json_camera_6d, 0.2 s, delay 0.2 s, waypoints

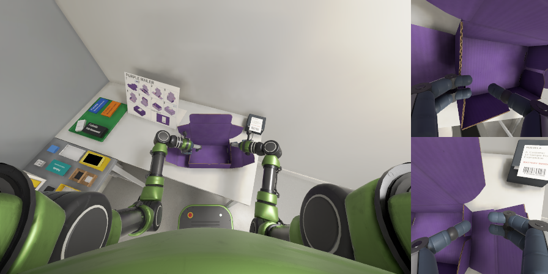R 203 34 885, -15 -12 98, 99 -2 15, 27, tips 0 -22 129, 12 21 130, -12 22 131. L -68 89 906, 39 40 83, 92 -17 -36, 24, tips 0 22 129, 12 -20 130, -12 -19 130. Base. Head 0 60. Camera 906, 0 -50 -87
{"right": {"position": [0.203, 0.034, 0.885], "rotation": [-0.001, -0.992, -0.126, 0.988, -0.020, 0.153], "gripper": 0.027, "thumb": [0.000, -0.022, 0.129], "index": [0.012, 0.021, 0.130], "middle": [-0.012, 0.022, 0.131]}, "left": {"position": [-0.068, 0.089, 0.906], "rotation": [0.004, -0.901, 0.433, 0.919, -0.167, -0.356], "gripper": 0.024, "thumb": [0.000, 0.022, 0.129], "index": [0.012, -0.020, 0.130], "middle": [-0.012, -0.019, 0.130]}, "base": [0.000, 0.000, 0.000], "head": [-0.002, 1.046]}

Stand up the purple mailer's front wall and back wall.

{"right": {"position": [0.318, 0.038, 0.878], "rotation": [0.005, -0.997, -0.083, 1.000, 0.003, 0.025], "gripper": 0.026, "thumb": [0.000, -0.022, 0.129], "index": [0.012, 0.021, 0.131], "middle": [-0.012, 0.022, 0.131]}, "left": {"position": [-0.068, 0.092, 0.910], "rotation": [0.005, -0.901, 0.435, 0.917, -0.170, -0.362], "gripper": 0.031, "thumb": [0.000, 0.022, 0.129], "index": [0.012, -0.024, 0.132], "middle": [-0.012, -0.029, 0.135]}, "base": [0.000, 0.000, 0.000], "head": [-0.002, 1.046]}
